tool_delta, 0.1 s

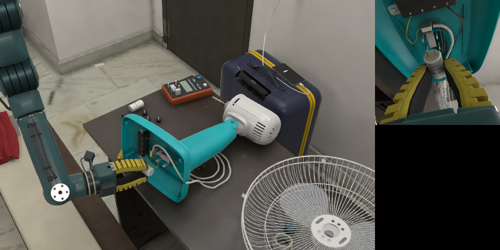R -117 918 814, 92 10 39, 6 -99 11, 20. Base. Camera 1764, 0 68 74, 100 0 0

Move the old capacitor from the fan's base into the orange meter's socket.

R502534470494517484489
